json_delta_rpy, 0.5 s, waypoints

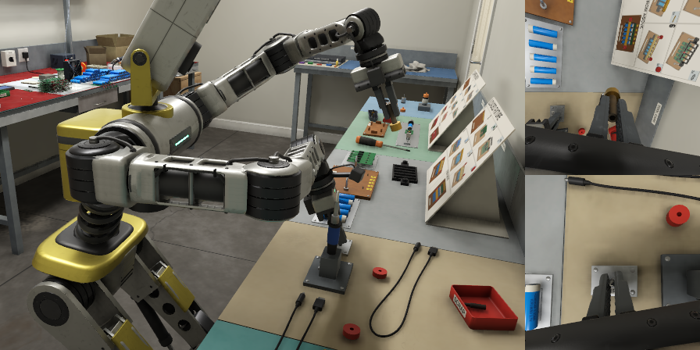R 455 65 27, 42 5 -90, 11 -99 0, 8. L 535 234 277, 42 1 -91, 90 -14 42, 11. Base. Camera 465 -912 517, -18 92 -35, 98 21 5

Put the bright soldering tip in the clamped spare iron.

{"right": {"position": {"x": -0.2, "y": 0.2, "z": 50.1}, "grip": 0.00}, "left": {"position": {"x": -0.1, "y": 0.0, "z": 0.2}, "grip": 0.00}, "base": {"forward": -0.2, "left": 0.0, "turn_left": 0.0}}
